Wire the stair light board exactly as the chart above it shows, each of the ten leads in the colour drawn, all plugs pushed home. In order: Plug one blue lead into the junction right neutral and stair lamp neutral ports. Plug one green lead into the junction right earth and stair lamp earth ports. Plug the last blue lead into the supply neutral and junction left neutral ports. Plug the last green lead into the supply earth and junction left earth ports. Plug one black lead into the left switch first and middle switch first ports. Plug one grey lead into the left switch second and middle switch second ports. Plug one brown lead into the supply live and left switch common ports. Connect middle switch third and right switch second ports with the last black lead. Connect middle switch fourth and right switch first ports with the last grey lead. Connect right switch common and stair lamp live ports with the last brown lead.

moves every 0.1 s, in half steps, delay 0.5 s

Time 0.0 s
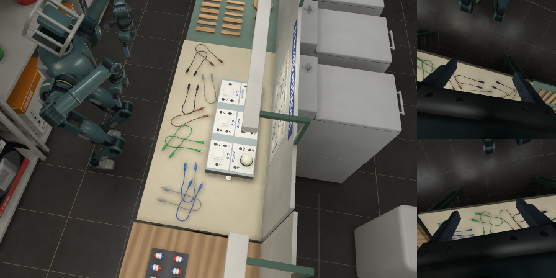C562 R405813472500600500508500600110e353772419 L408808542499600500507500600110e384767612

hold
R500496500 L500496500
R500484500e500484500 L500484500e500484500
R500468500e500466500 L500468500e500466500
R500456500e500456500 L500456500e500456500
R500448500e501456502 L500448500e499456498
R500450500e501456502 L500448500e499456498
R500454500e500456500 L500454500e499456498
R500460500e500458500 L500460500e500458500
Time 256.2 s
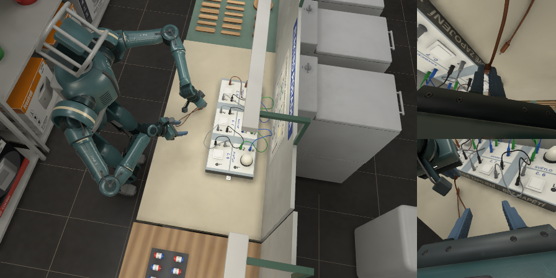C562 R478852452568561541551500414060e404827364 L501863499527593525431501572011e458791554

R508510551500494500500 L483412518453438508500
R510510562500492500500 L483412518454438505500
R510512569500490500500e539510549 L484412517457438498500e444488577
R511512571500490500500e539508551 L485414514461440493500e440486570
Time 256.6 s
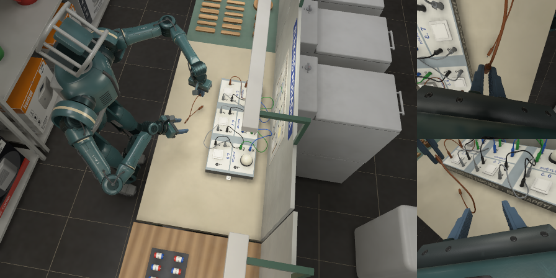C562 R479853458568560542553500415060e407829368 L496843504499600495404501529011e453789568

R510510566500492500500e533510550 L486418511466442490500
R510508559500494500500e528508546 L488424512470446490500
R510508550500494500500 L489432509478452490500
R507508545500494500500 L493438507483456492500
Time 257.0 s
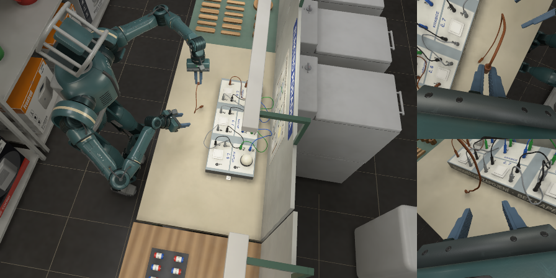C562 R481855471565560546558500419060e414833377 L493824507508593463402501482011e442787585

R506506541500494500500 L493440504485458491500
R507506538502496499500 L493442504487458489500
R505506535502496499500 L494448506489462490500
R504506530500496500500 L496458505493468493500
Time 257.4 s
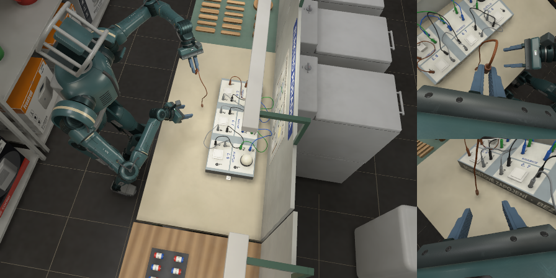C562 R483857484562560550562500422060e421834388 L490807510533581452417500444011e431784595

R504502521 L497470502496478493500
R503502512 L498480501497486495500
L498490501
R499500503
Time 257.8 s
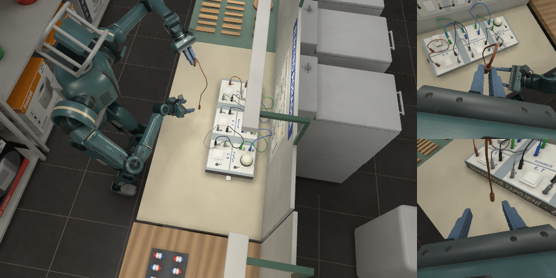C562 R484859492561560552565500424060e423836394 L489796511551574457436500423011e428781597

hold
hold
hold
hold
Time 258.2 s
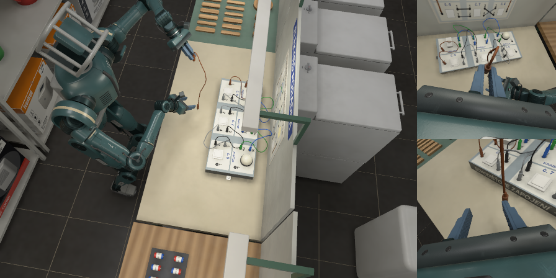C562 R485859496560560553566500425060e424836397 L488790511561570463448500415011e429779596

hold
hold
hold
hold
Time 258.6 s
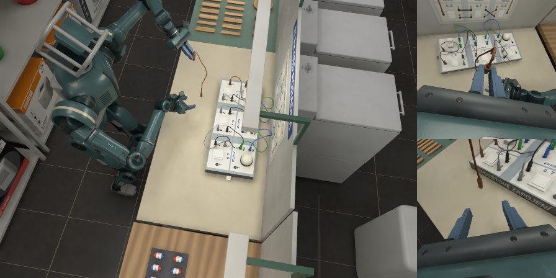C562 R485859496560560553566500425060e425836398 L488790511561571463448500415011e429779596

hold
hold
hold
hold
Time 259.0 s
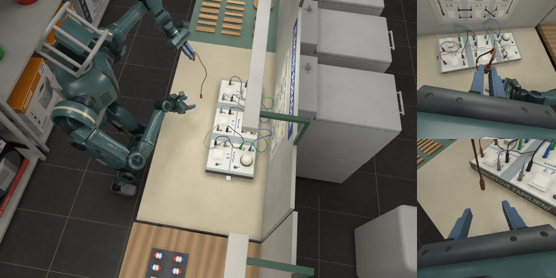C562 R485859496560560553566500425060e424836398 L488790511560571463448500415011e429779596

hold
hold
hold
hold
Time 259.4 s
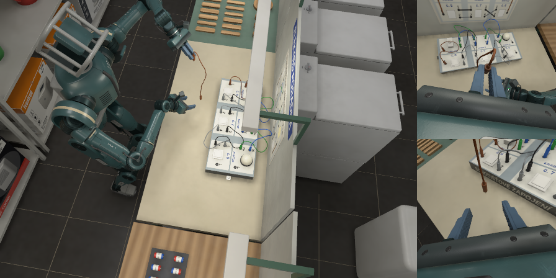C562 R485859496560560553566500425060e424836398 L488790511560571463448500415011e429779596

hold
hold
hold
hold
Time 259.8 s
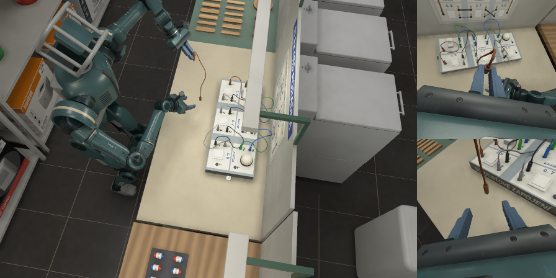C562 R485859496560560553566500425060e424836397 L488790511560571463448500415011e429779596

hold
hold
hold
hold
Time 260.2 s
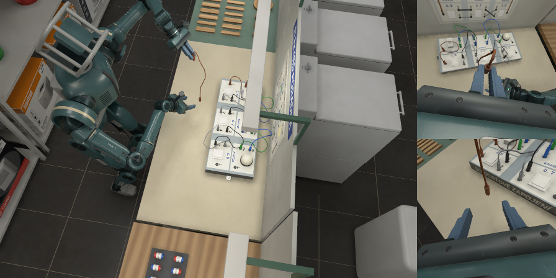C562 R485859496560560553566500425060e424836397 L488790511560571463448500415011e429779596

hold
hold
hold
hold
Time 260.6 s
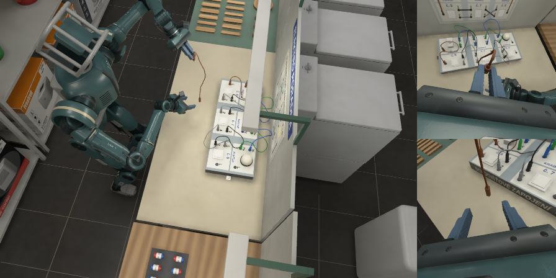C562 R485859496560560553566500425060e424836397 L488790511560571463448500415011e429779596

hold
hold
hold
hold
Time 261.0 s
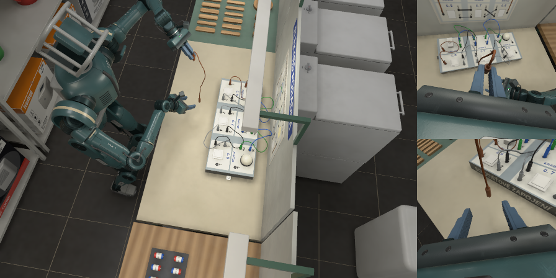C562 R485859496560560553566500425060e424836398 L488790511560571463448500415011e429779596

hold
R509508504498498504480
R519516507493498507500
R531524516488500512500
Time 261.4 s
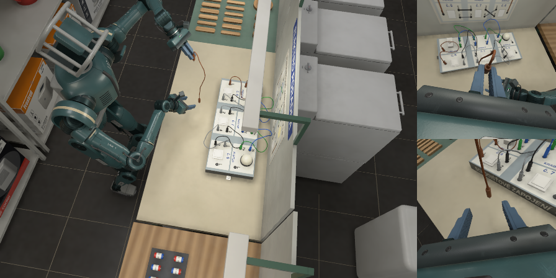C562 R485859496560560553566500425060e424836398 L488790511560571463448500415011e429779596

R539530521488500515500
R541526524490500511500
R538518524494500506500
R526508519497500502500
R515504512498500501460
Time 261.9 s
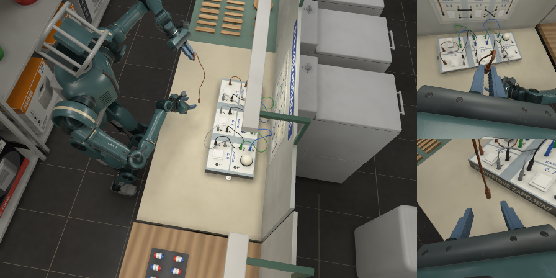C562 R488861497557564551567500425046e427834402 L488790511560571463448500415011e429779596

R508500505
hold
hold
hold
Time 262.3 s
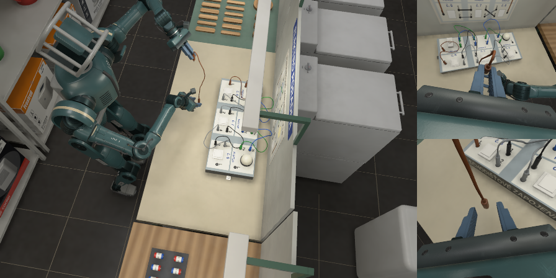C562 R496867503552571547567500426040e432831411 L488790511560571463448500415011e429779596

hold
R499500498
R495498489499502503500 L502508503499500503500
R490494473501504506500 L505516509501502506500
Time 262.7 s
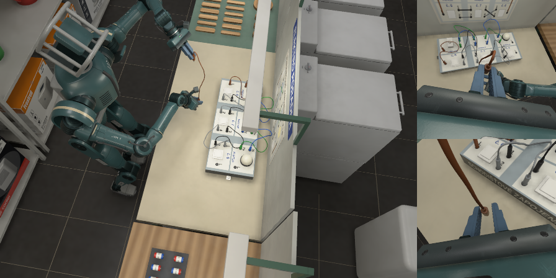C562 R497866503552572547567500425012e432830412 L488790511560571463448500415011e429779596

R485488448502506511500 L512530516502506511500
R477482425499508514500e490486434 L517542520502508515500
R470476406500512519500e484482421 L520554525503508520500
R467470396501514521500e476482414 L521564527503510520500
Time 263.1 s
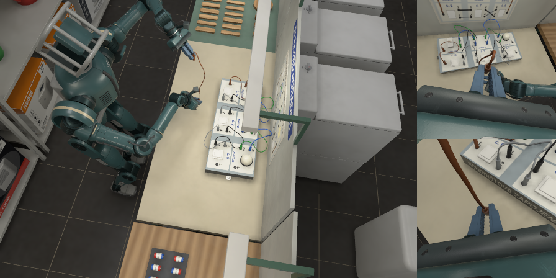C562 R497866502552572546566500425011e432830411 L488791512560571463448500415011e428779596

R471462398504514521500e474476420 L519576519501512521500
R475454405502514522500 L515586509501512521500
R479444416499514522500 L508598498501512521500
R485434425500514519500 L503606486502512518500
